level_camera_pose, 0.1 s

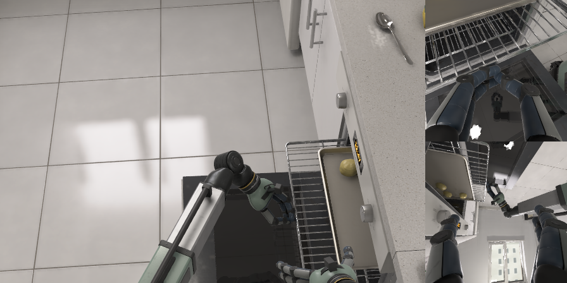R 168 1233 607, -18 68 71, -96 3 -27, 126, tips 0 -75 146, 12 74 147, -12 74 147. L 145 1532 885, 65 71 -28, -42 3 -91, 0, tips 0 5 144, 12 -1 146, -12 -1 146. Camera 2058, -3 80 60, 100 4 0
R542808402482568571404503473126t500500500i500500500m500500500 L536883471565571472458503409000t500500500i500500500m500500500

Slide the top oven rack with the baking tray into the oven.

L550883472567570474460504408000t500485491i500512493m500512493
